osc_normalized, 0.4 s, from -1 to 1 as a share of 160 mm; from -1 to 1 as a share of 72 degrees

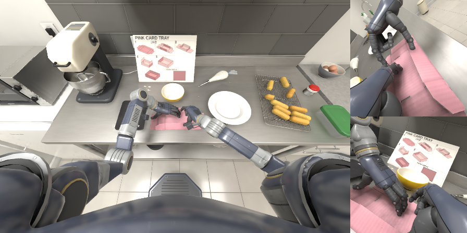R 467 -47 45, 21 43 -88, 93 18 31, 52, tips 16 0 124, 15 90 126, 6 44 74, -10 40 66, -22 39 60. L 488 58 -4, 2 -2 -100, -8 100 -2, 96, tips 15 37 105, 21 -130 107, 4 -131 107, -13 -131 105, -31 -124 85. Base. Head 0 58. Camera 98 1 641, 53 0 -85, 0 -100 0

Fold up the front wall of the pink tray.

[0.004, -0.004, 0.003, 0.002, 0.000, 0.000, 0.13, -0.002, 0.017, 0.003, 0.000, 0.000, 0.000, 0.000, 0.000, 0.000, 0.000, 0.000, 0.000, 0.000, 0.000, 0.000, -0.003, -0.002, 0.002, 0.000, 0.000, 0.000, -1.00, 0.000, 0.000, 0.000, 0.000, 0.000, 0.000, 0.006, 0.007, 0.004, 0.000, 0.000, 0.000, 0.000, 0.000, 0.000, 0.000, 0.000, 0.000, 0.000, 0.000]
